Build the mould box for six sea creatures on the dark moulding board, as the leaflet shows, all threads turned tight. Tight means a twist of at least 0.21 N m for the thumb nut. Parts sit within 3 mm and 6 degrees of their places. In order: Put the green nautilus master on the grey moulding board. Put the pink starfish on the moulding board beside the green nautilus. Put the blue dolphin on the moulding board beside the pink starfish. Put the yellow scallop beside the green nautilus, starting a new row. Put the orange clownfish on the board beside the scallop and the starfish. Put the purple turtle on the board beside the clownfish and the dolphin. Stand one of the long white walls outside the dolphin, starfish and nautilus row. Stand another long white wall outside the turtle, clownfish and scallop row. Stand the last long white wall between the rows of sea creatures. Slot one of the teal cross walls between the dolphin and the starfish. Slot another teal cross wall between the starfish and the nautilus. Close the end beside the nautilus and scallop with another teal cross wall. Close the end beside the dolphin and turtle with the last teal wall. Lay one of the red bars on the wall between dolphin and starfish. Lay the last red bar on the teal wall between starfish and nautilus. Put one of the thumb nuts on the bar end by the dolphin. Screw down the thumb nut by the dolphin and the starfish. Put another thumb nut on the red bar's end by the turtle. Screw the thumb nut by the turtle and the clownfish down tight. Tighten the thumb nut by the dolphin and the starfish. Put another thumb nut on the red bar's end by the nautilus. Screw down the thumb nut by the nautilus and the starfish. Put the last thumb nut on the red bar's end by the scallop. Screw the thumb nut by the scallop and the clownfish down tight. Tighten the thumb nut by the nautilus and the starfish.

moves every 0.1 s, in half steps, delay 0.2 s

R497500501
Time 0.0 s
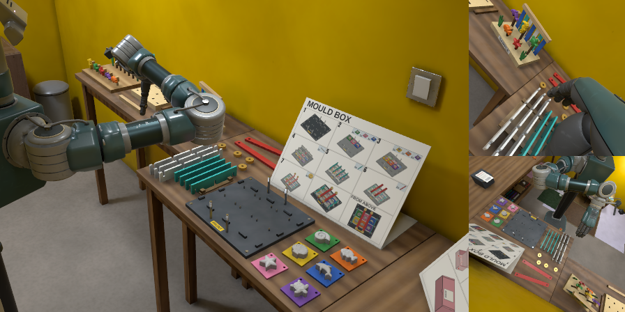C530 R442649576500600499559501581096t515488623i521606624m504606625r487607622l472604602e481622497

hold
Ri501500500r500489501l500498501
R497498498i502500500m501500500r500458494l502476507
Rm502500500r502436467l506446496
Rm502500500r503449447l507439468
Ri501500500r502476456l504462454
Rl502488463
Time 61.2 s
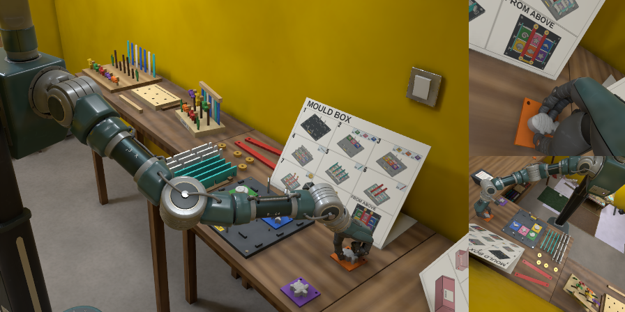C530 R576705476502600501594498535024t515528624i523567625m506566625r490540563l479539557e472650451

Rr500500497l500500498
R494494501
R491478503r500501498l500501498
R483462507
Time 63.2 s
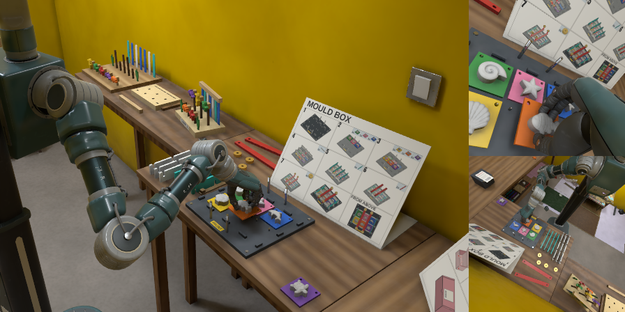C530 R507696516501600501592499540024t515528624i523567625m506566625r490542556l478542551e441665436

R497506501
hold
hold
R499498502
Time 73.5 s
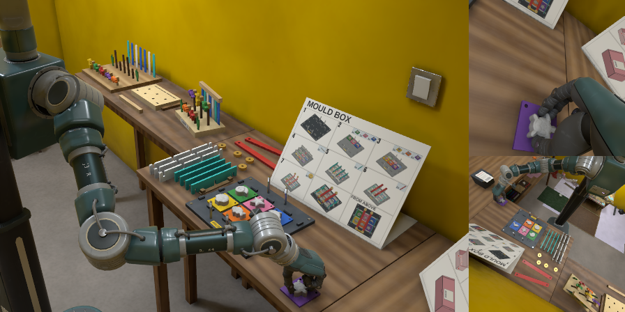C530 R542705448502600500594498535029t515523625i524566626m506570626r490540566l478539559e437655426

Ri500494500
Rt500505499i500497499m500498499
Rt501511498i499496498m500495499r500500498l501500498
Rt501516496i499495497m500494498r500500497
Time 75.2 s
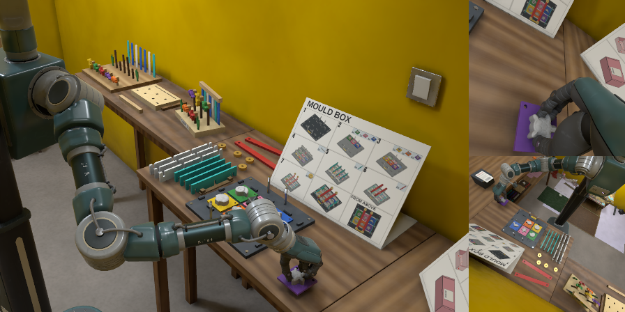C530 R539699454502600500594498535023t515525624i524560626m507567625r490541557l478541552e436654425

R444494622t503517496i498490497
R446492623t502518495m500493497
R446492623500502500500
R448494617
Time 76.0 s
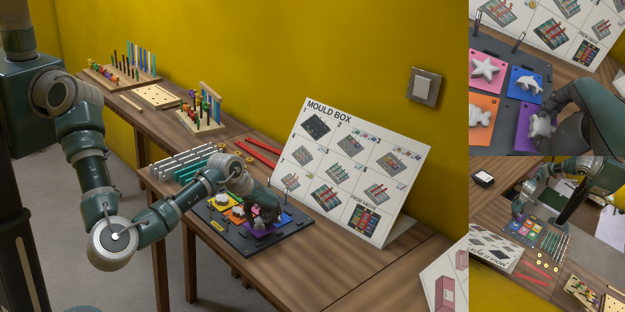C530 R519697500501600501595499532023t515526624i524560626m506567625r490543556l478541551e438662431

R497506501
hold
Rm500495499
hold
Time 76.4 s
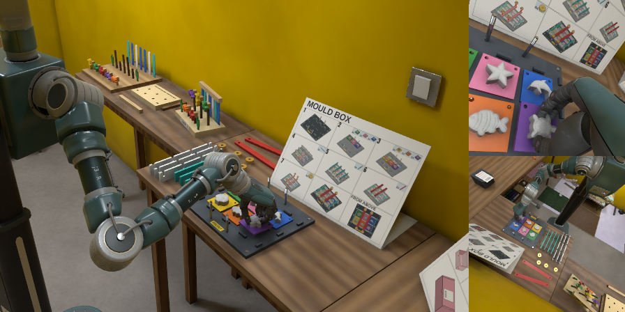C530 R517699503500600501595499532023t515525624i524560626m506567624r490543556l478541551e439663433

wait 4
R498500499
hold
hold
hold
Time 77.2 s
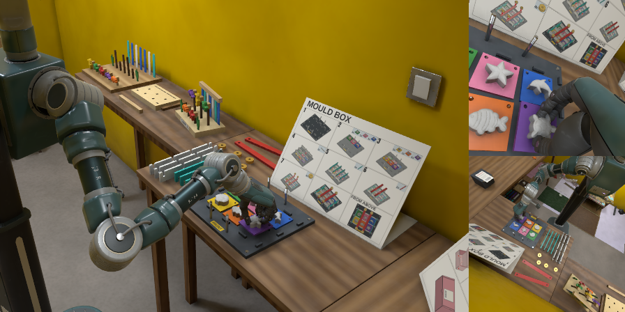C530 R517699503500600501595499532023t515525624i524560626m506567625r490543556l478541551e439663432

R497502501499498497500
R497506501499496497500
R497508501
R499508502
R499508502
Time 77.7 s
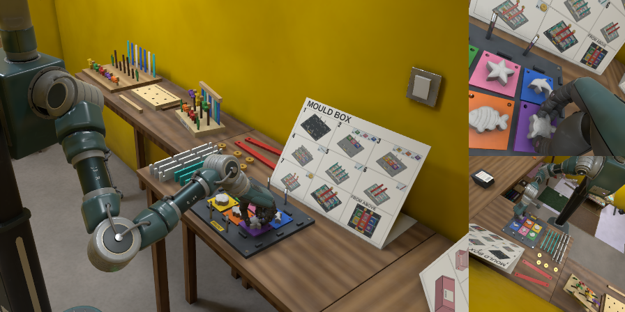C530 R517700503501600501594498533023t515525624i524560626m506567625r490543556l478541551e438663432

R497506501
R497504498
R498504496
R498504496
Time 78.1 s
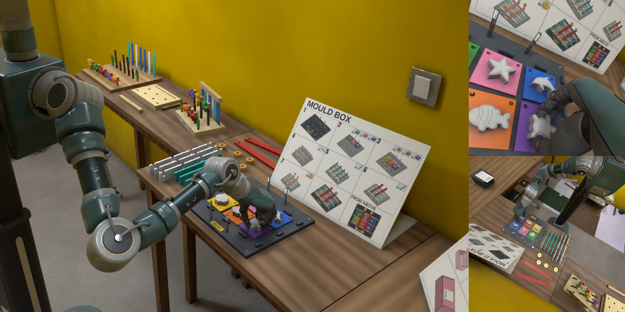C530 R517702503501600501594498533023t515525624i524560626m506567625r490543556l478541551e438663432

R498504499
hold
R497502501t502514497i498491497m500494498
Rt502516497
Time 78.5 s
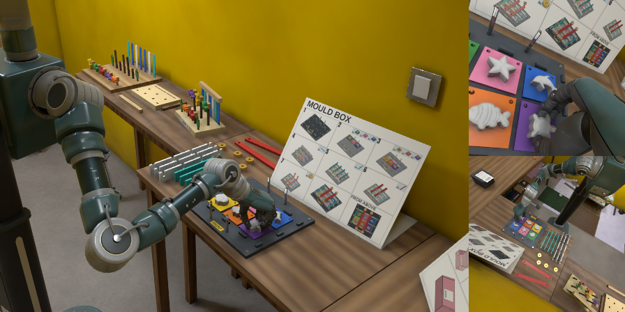C530 R517702502501600501594498533023t516525624i524560626m507567625r490543556l478541551e437664432

Rt502518495i497490496m499493497
hold
Rt501509498i499494498m500496498
Rt500499500i501500500m501500500
Rt500498500i501501500m501501500
Rt500498500i500501500m500502500
Rt500498500i500502500m500502500
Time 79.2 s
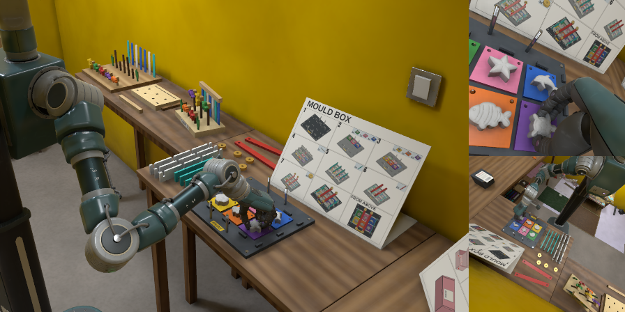C530 R517703502501600501594498533023t515525624i525561626m506567625r490543556l478541551e437664432

Rt500497500i500502500m500503500
Rt500492500i499513499m500508500r500498504l500500502
Rt500494500i499517499r500499503l500499503
Rt500497500i499517499m500504500r500498507l501498506
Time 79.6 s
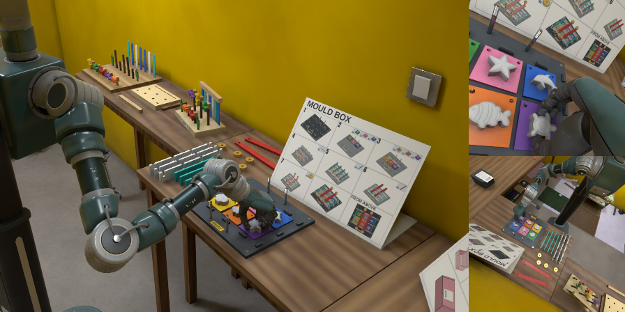C530 R517703502501600501594498533030t515522624i525564626m507571625r490543556l478541551e437664432

Ri499507500r500500504
Ri500498500r500500504l500500503
Rr500500502l500500502
Ri500496500r500500502l500500502
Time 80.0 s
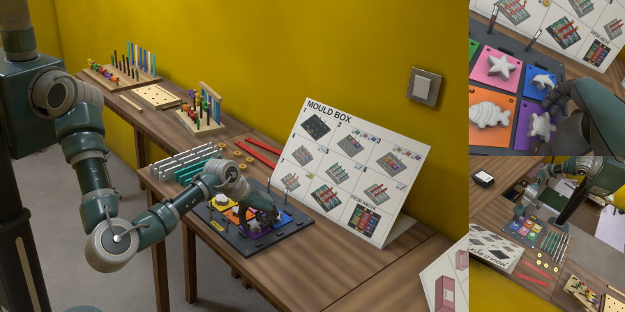C530 R517703502501600501594498533046t515518624i524581625m506576625r490541562l479539557e437664432

hold
Rr500499501
R499496502r500499501l500500501
R499478502
R499462502r500499501
R497466501
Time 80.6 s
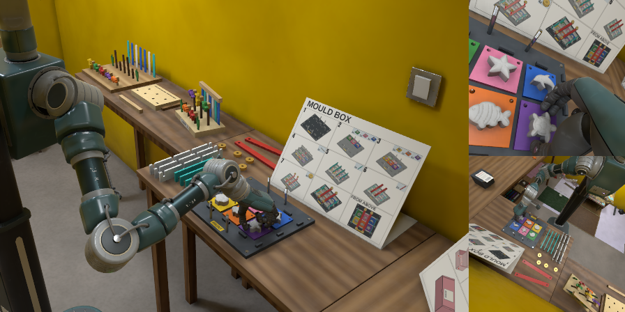C530 R517702502501600501594498533043t515518624i524576625m506576625r490541565l478539559e437664432

hold
hold
hold
R495480507500496500500t500502500i500498500m500498500
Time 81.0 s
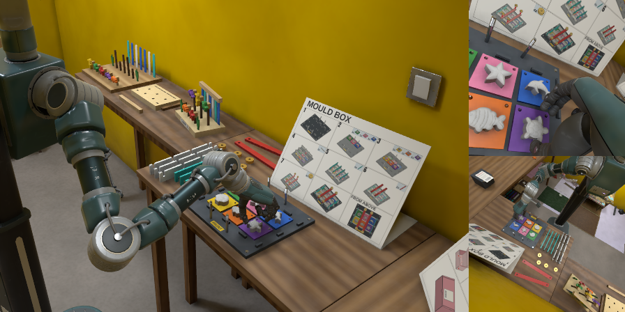C530 R517697502501600501594498533043t515518624i524576625m506576625r490540566l478539560e438662432

R487462518500490500500t500508500i500493500m500492500
R467462550500470500500t500512500i500489500m500489500
R446480584500450500500t500511500i500489500m500489500e533474498
R432492604500438500500t500501500i499500500m500499500e544470504
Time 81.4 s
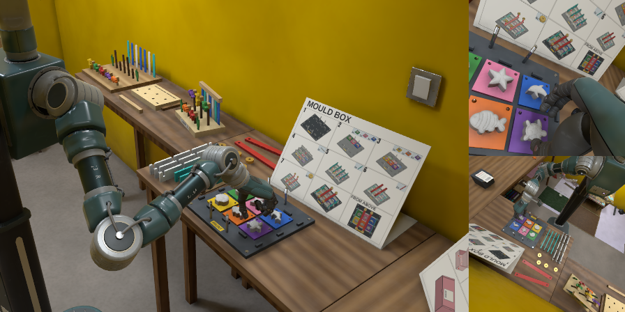C530 R516693504501600501593498538034t515522624i524572625m506571625r490540566l478539560e440661431

R429498609500436500500t500506498i499498499m500497499r500501498l501500499e554470510
R428500611500434500500t500503500i500497500m500497500r500501500l501500500
R428502611500434500500t500504499i500497500m500497500
R427500612502434501500t501508498i500496499m500496499r500500498l500500498
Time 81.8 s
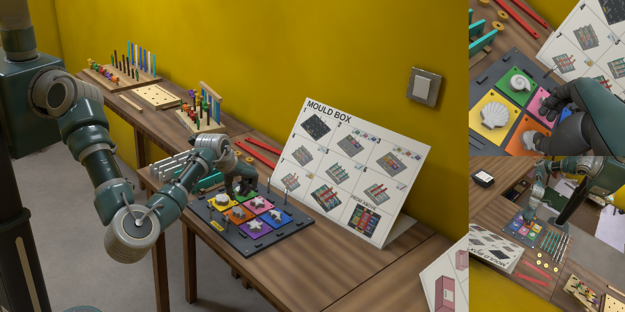C530 R503691525501600501569499572020t515530624i523566625m507565625r490540565l479539559e448656432

R427500612502434501500t500500501i500499501m500499501r500500501l500499500
R428500611502436501500t500501500i500499500m500499500r500499500
R430502607502436501500t499496502i501502501m500501501r500500502e555516585
R427500608502436501500i501500500l500500501e535548600
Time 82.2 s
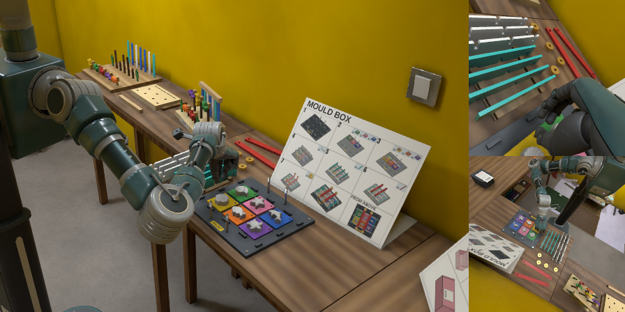C530 R489692546501600500531499595012t516535623i523562625m507561625r490540565l479539559e464649441

R425500611503434499500e524562616
R424498613503434499500i500499500e516560628
R425500611502434501500
R427498608502434501500
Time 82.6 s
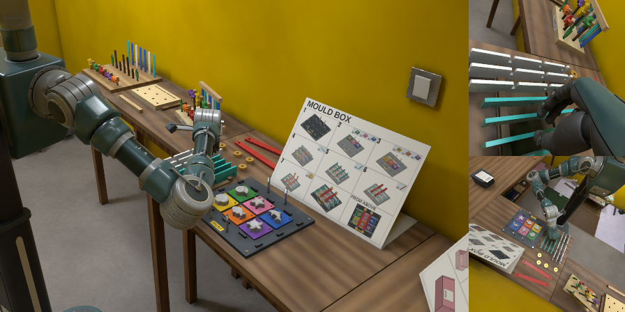C530 R475692568501600501487499599015t515532625i524562625m507562625r490540566l479539560e473656461

R430500605500436500500
R441504585501448498500
R454512563501462498500
R476514532502480501500
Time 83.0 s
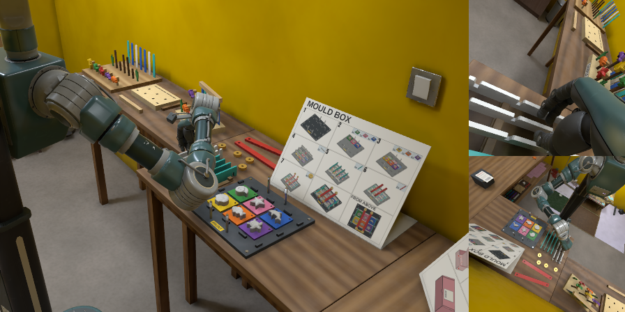C530 R462692589500600501446499584015t515532625i524562625m507562625r490540566l479539560e474664489

R490512510
hold
R498502499
hold
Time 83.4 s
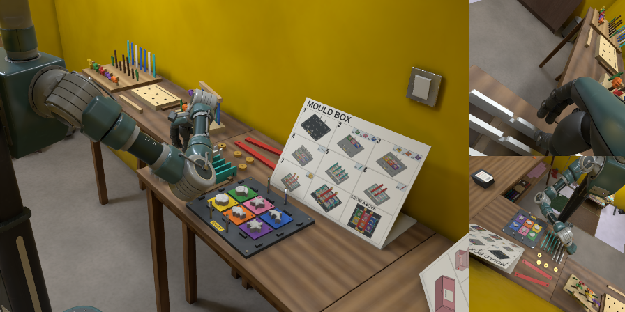C530 R457695596499600501436499577015t515532625i524562625m507562625r490540566l479539560e473666500

hold
R498514499499500497500
R498528499
R497530498
R498520499
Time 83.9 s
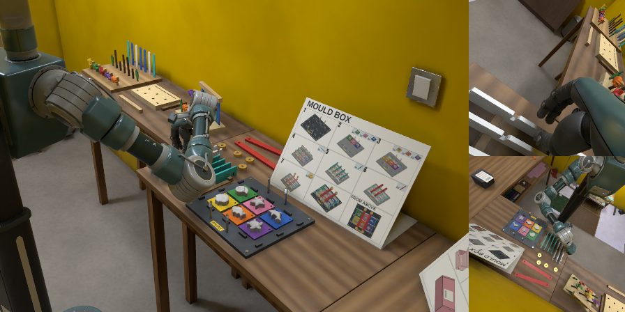C530 R458697596500600501436499577015t515532625i524562625m507562625r490540566l479539560e473666500

R498510499
hold
hold
hold
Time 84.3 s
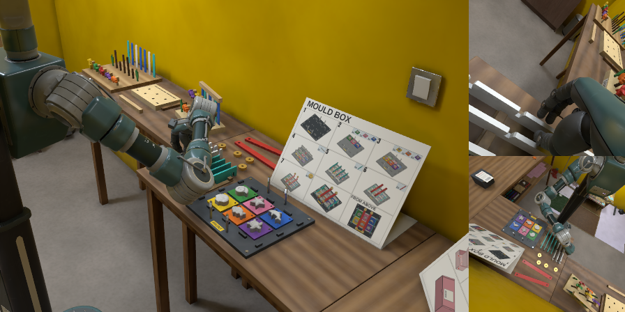C530 R458701595500600501436499577015t515532625i524562625m507562625r490540566l479539560e471667499

Rt500506500i500495500m500495500
hold
Rt500506500i500495500m500495500
Rt500506500i500495500m500495500
Rt500506500i500495500m500495500
Rt500503499i499499500m500499500
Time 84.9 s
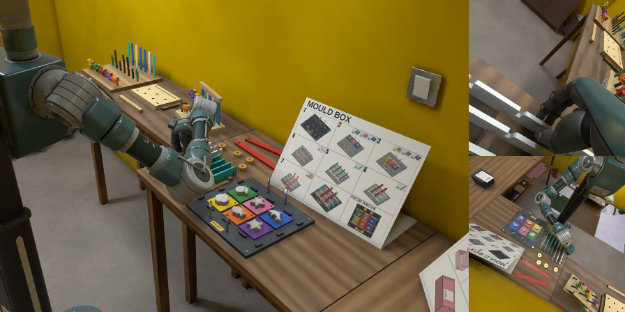C530 R458701595500600501436499577005t515537625i524557625m507557625r490540566l479539560e471668499

Rt501508497i499497499m499497498r500500499l500500499
Rt501514494i498495497m499495496r500500497l501500497
Rt502517494i498493497m499492496
Rt502515494r500500497
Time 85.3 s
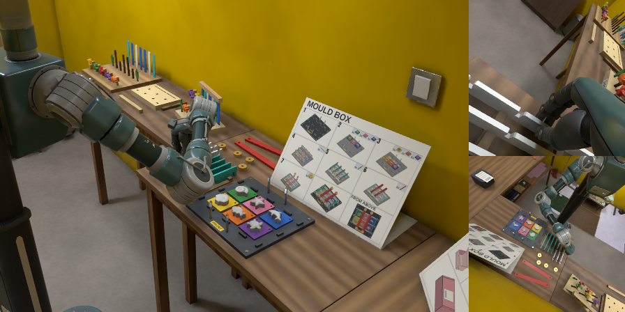C530 R458701595500600501436499577003t515538625i524556626m507556626r490540566l479539560e471667499

Ri499492498r500500497l501500497
Ri499492497
Rr500500497
Rr499500497l500500498
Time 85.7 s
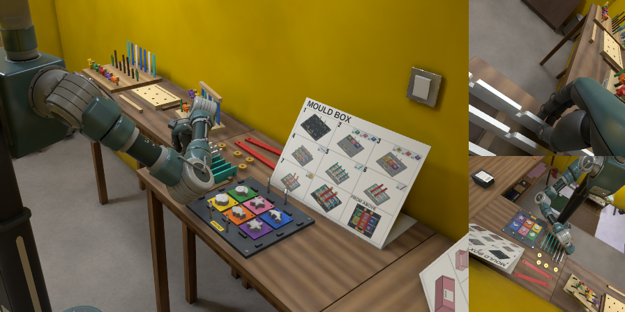C530 R458701595500600501436499577001t515539624i523556626m506556625r491540563l479539556e471668499

hold
R497496501t501515495r500501497l500501498
R498482499
R498462499
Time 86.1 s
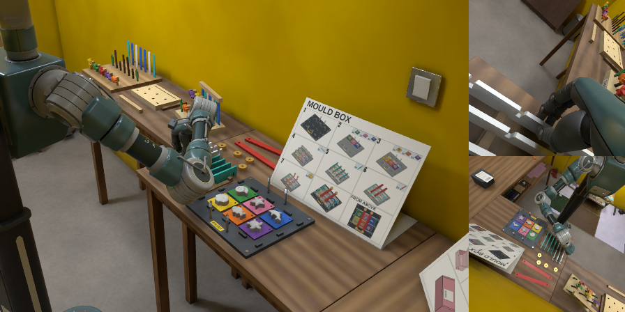C530 R458701595500600501436499577001t515539624i524555625m506555625r490540559l479539554e471668499

R501430498500502500500r499501499l500501499
R507410493500506500500
R535414471500524500500
R564438442500544500500r500501499l500501499
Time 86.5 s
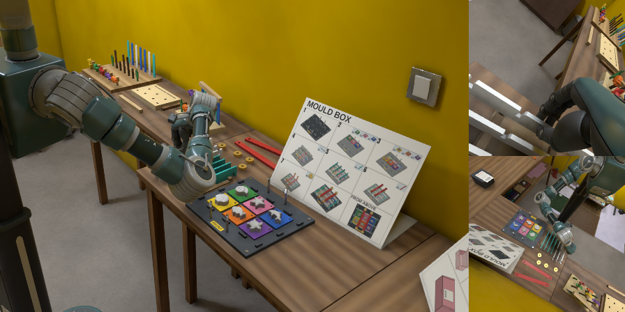C530 R458694595500600501436499577001t515539625i524555625m506555625r490541557l479540552e473665500

R589466421501560498500
R598486412501566498500
R600496412501568498500e500472381
R601498414501568498500
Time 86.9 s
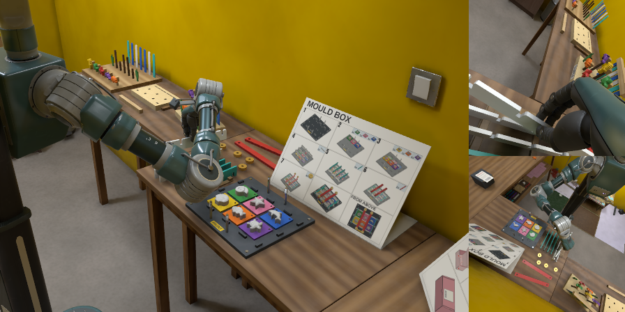C530 R469681586501600502458499591001t515539625i524555625m506555625r490542556l478541551e478659488

R601498414501568498500
R602498413501568498500
R602498410503568499500e484452414
R600496412503568499500e479462425
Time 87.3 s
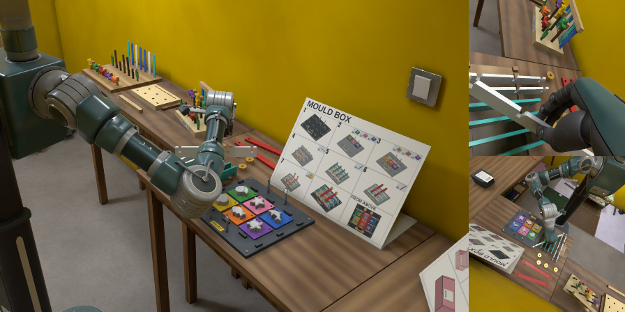C530 R490680568502600502504498600001t515539625i524555625m506555625r490542556l478542551e477653465

R600496412501570498500e478474441
R601500414501568498500e476490457
R597514416501566498500
R584532425500558500500
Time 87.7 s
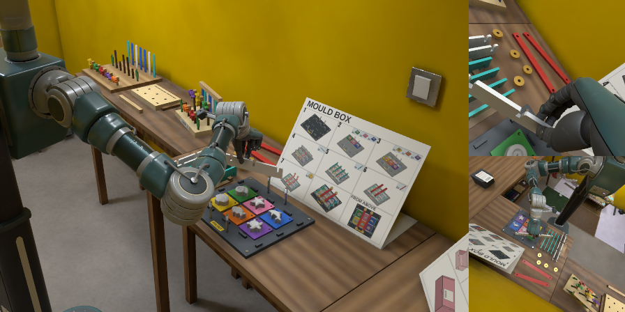C530 R511679550503600503549496587001t515539625i524555625m506555625r490542556l478542551e474644449

R554554450500538500500
R522564479500518500500
R501552496
R494528501
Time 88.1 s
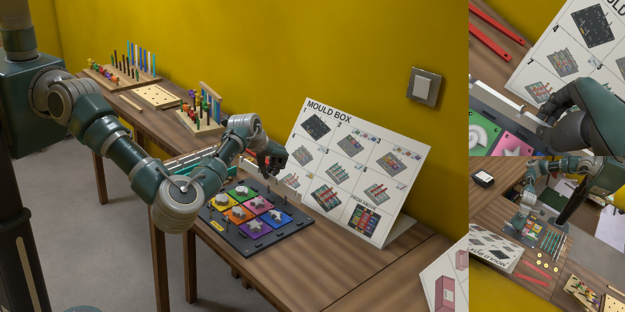C530 R528685536504600503578495563001t515539625i524555625m506555625r490542556l478542551e469648445

hold
hold
hold
R497508501498500499500
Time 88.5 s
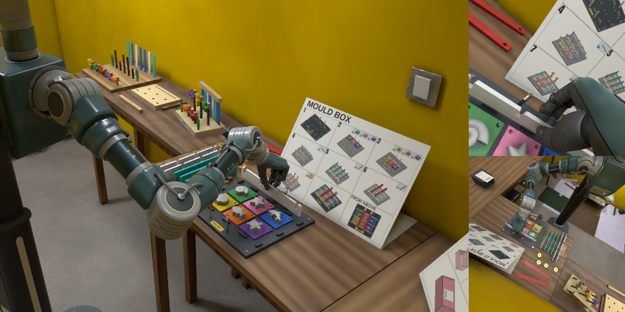C530 R528692535504600503579495561001t515539625i524555625m506555625r490542556l478542551e467651446

R497516501
R498518499
R498510499
hold
